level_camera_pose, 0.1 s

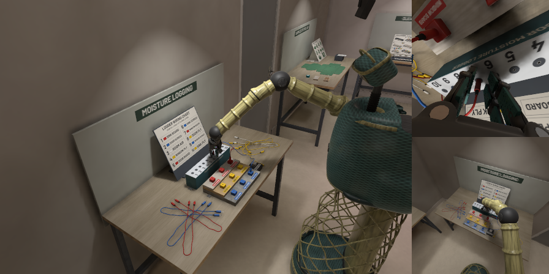R 8 1038 1497, -7 92 38, -98 0 -18, 27. Base. Camera 1166, -2 52 86, 100 5 0
R502759624493592538402500482027 B500500500

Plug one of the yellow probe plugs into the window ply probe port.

R502758624493592538402500482027
